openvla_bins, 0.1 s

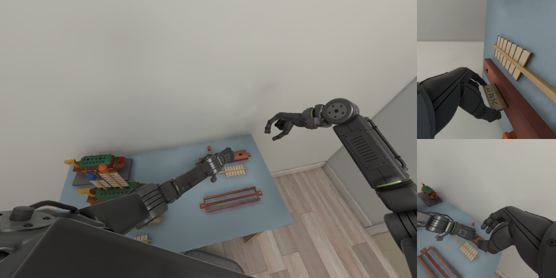R 221 -17 599, -45 70 55, -42 -71 56, 22, tips 13 22 104, 20 57 106, 5 57 105, -8 33 56, -18 33 50. L 81 82 868, -15 -11 98, -98 17 -13, 38, tips 12 -3 105, 13 -72 106, 5 -37 59, -8 -34 52, -18 -33 47. Base. Head 15 52. Camera 789, 0 -61 -79

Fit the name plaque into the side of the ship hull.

128 128 128 128 128 128 69 128 128 128 128 128 128 128 128 128 128 128 128 128 128 128 128 125 124 128 128 128 74 128 128 128 128 128 128 128 128 127 128 128 127 129 127 127 128 128 128 128 128
